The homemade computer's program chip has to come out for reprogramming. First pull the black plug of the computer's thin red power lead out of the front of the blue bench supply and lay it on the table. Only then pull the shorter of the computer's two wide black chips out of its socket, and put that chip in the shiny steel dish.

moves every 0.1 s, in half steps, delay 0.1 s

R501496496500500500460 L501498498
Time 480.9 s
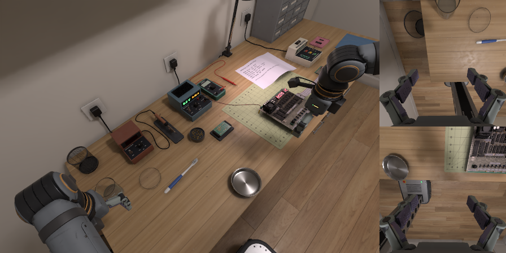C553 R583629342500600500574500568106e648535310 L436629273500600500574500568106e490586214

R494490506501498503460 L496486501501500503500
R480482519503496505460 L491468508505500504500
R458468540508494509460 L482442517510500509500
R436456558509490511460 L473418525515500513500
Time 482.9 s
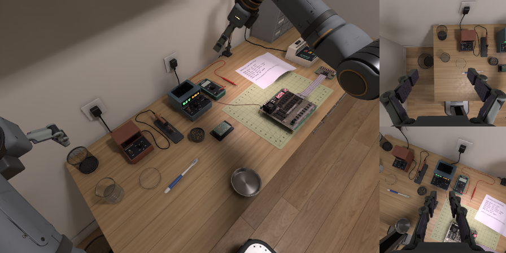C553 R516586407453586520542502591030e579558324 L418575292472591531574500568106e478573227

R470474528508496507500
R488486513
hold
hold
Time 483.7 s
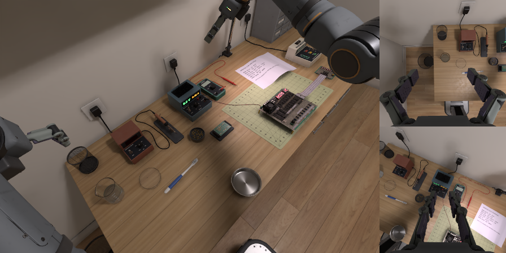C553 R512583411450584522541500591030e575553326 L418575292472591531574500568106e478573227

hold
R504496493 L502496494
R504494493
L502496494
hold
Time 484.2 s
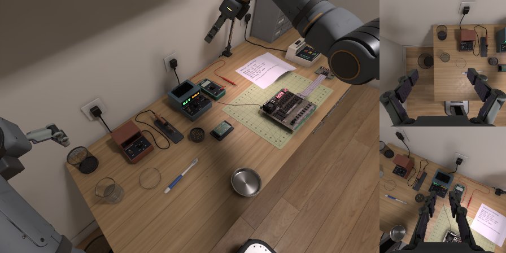C553 R512583410450584522541500591030e575553326 L418575292472591531574500568106e478573227

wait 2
R501498496 L501500496
R501504496e494502500 L501506496e499504502
R502514494e494512500 L501514496e499514502
R502526494e494524500 L501526498e499526504
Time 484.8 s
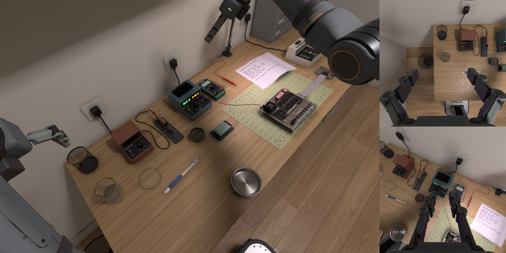C553 R512585410450584522541500591030e575554326 L419577292472591531574500568106e478574226

R499534496e493534502 L501536498e497536503
R501544496e493542502 L501546498e497546503
R501554496e494548500 L501556498e500552500
R501564496e496552499 L501564496e503556497
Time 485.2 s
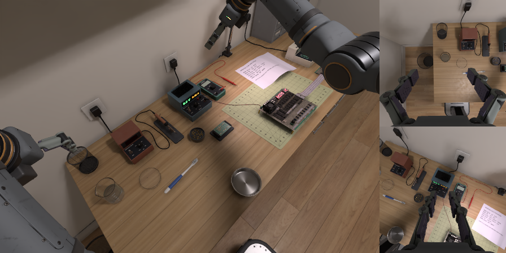C553 R512593410450584522541500591030e575562326 L418585292472591531574500568106e478582226

R501560496e496550501 L501560496e503554499
R501554496e494548500 L501554496e500552500
R501548496e493546502 L499550497e497550501
R501550496e493546502 L499552497e497550501
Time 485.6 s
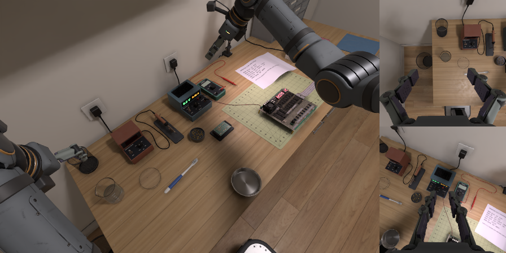C553 R512602410450584522541500591030e576571325 L419594292472591531574500568106e479591226

R501548496e493546502 L499550497e497550501
R501550496e494548500 L501550496e499550502
R501548496e494546500 L501548496e499550502
R501548496e494546500 L501548496e499550502
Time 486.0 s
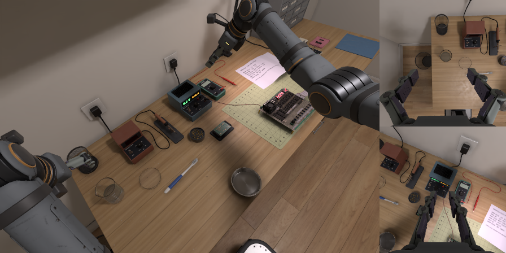C553 R512611410450584522541500591030e576580325 L418603292472591531574500568106e478600226

R501548496e494546500 L501552498e499550502
R501548496e494546500 L501550498e499550502
R501548496e494546500 L501550498e499550502
R501548496e493546502 L501548496e499548504
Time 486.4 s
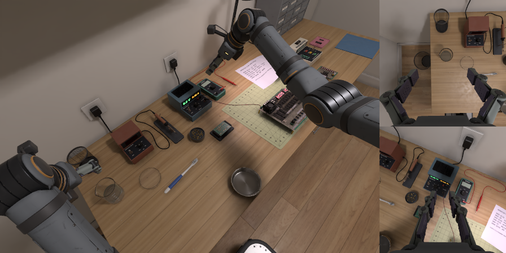C553 R512621410450584522541500591030e576589325 L418613292472591531574500568106e479609226

R501550496e494546500 L501550496e499550502
R501548496e494546500 L501548496e499550502
R501550496e494546500 L501550498e499550502
R499546496e494546500 L501548498e497548503
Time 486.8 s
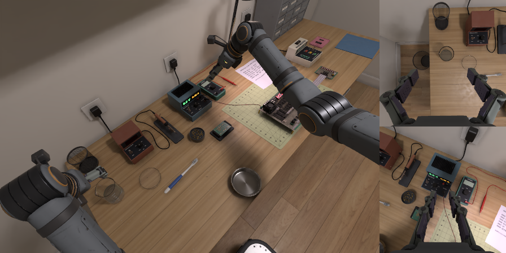C553 R512630410450584522541500591030e576597325 L418621292472591531574500568106e479618226

R501548496e494546500 L501550498e499550502
R501546496e496546501 L501550498e499550502
R501546496e496546501 L501548498e499550502
R501548496e496546501 L501548498e497550501
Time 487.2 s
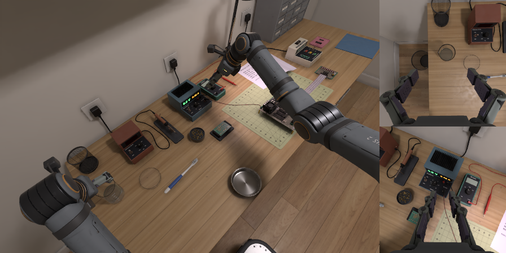C553 R512637410450584522541500591030e575606325 L418629292472591531574500568106e479626226

R501548496e496546501 L501548496e497550501
R501548498e496546501 L501550496e497550501
R501548498e495546503 L499550496e497550501
R501548498e495546503 L499548497e497550503
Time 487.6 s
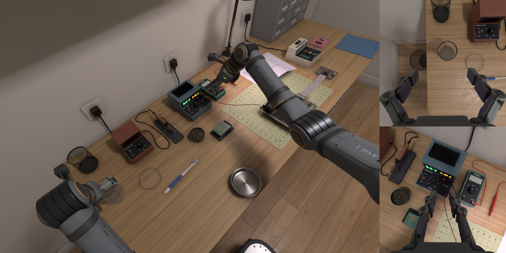C553 R512646410450584522541500591030e575615325 L419638292472591531574500568106e478635226

R501542496e495546503 L501542498e496548505
R501534496e495540503 L501534498e496542505
R501522496e495528503 L501524498e496530505
hold
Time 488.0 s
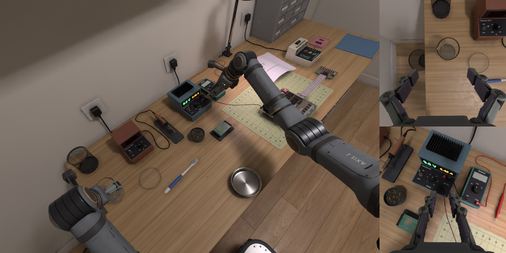C553 R512652410450584522541500591030e575622326 L418644292472591531574500568106e478642227

hold
hold
R491516503500502500494
R482532511
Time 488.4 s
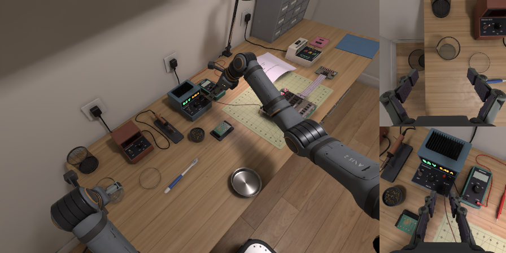C553 R511654411450584522541500591029e575623326 L418645292472591531574500568106e478643227

R477540514500502500500
R477538512500502500500
R482530509
R484524505
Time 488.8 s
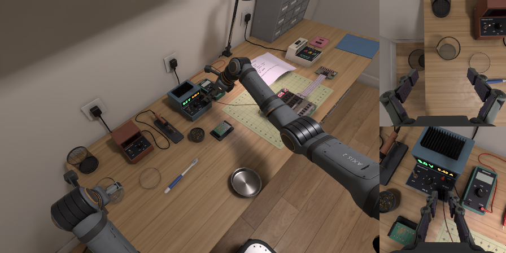C553 R508660413450584522542500591024e571618326 L418645292472591531574500568106e478643227

R489516501
hold
hold
R503496497500500500476
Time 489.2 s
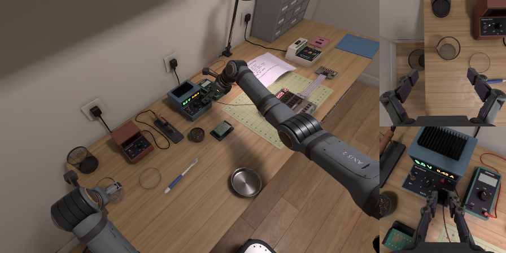C553 R506663414450584523542500591024e569616327 L418645292472591531574500568106e478643227

hold
hold
hold
hold
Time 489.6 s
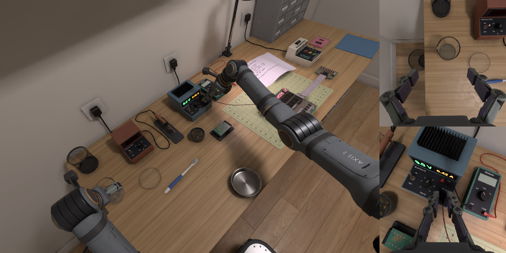C553 R507662414450584522542500591010e569616327 L418645292472591531574500568106e478643227

R502498494
hold
hold
hold
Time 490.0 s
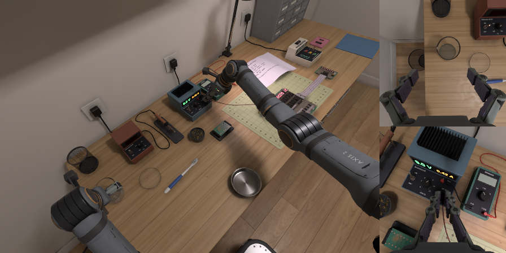C553 R507662414450584523542500591009e569616327 L418645292472591531574500568106e478643227

hold
R502496494
R502492494
R502490494
R502488494
L501498496
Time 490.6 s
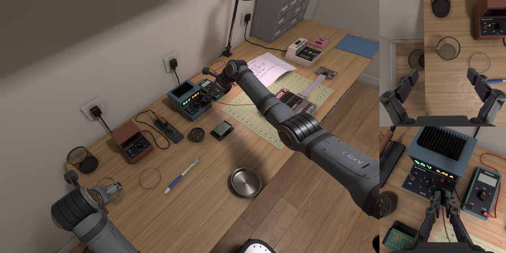C553 R507662414451584522542500591009e569616327 L418645292472591531574500568106e478643227

hold
hold
R502486494502522501500
R500486492502544501500
R500486492502560501500
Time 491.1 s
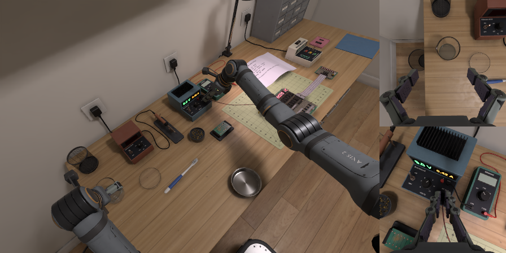C553 R506662414453584525547500588009e569620325 L418645292472591531574500568106e478643227

R500488492501564503500
R500488492501564503500
R500488494501564503500
R498488493501566503500
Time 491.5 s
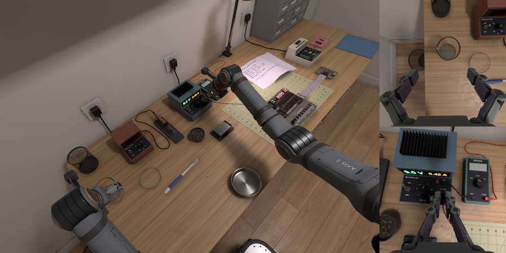C553 R506662414465584541576500565009e567628320 L418645292472591531574500568106e478643227

R498488493501558503500
R500488494501524503500
R502488494501482503500
R505488497501452503500
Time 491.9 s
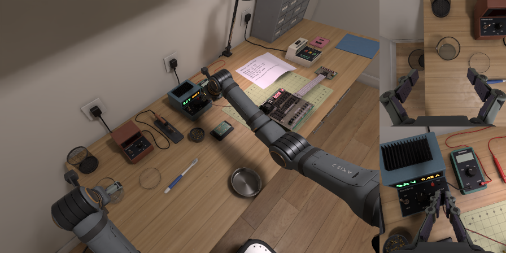C553 R506662413477584549590500543009e565628319 L418645292472591531574500568106e478643227

R505490497502438501500
R505490497503436499500 L501498496
R503490497503434499500
R503488499502434501500
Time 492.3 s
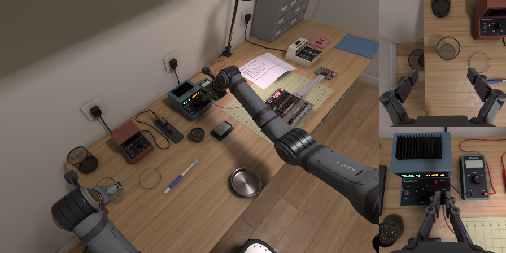C553 R506662414461584537570501572009e569625323 L419645292472591531574500568106e478643227

R503490499502438501500
R501490496502456501500
hold
R500490494
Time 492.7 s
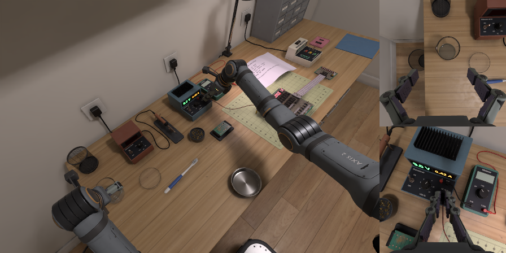C553 R507661414451584523543501590009e569616327 L419645292472591531574500568106e478643227

hold
hold
hold
R500492494501522503500
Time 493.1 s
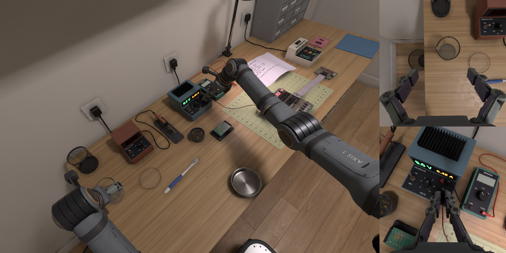C553 R507661414451584522542500591009e569615327 L419645292472591531574500568106e478643227

R499492491501544503500
R499492491502560501500
R499490491501564503500
R499490491501566503500
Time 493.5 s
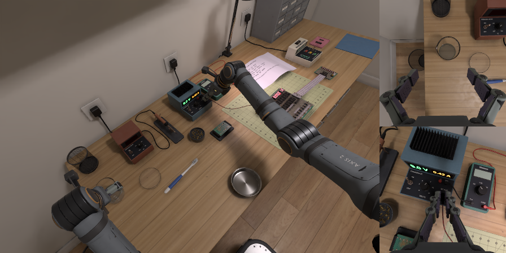C553 R506661414458585533562499579009e569624323 L418645292472591531574500568106e478643227

R498490493501566503500
R498490493501568503500
R500490494501560503500
R501490496501524503500
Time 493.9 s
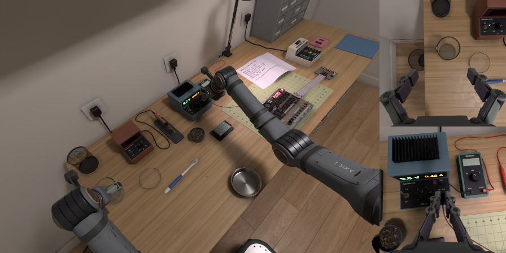C553 R506661413474585547587499550009e564628319 L418645292472591531574500568106e478643227

R503488497501482503500
R505490497501452503500
R505490497501440503500
R505490497502436501500
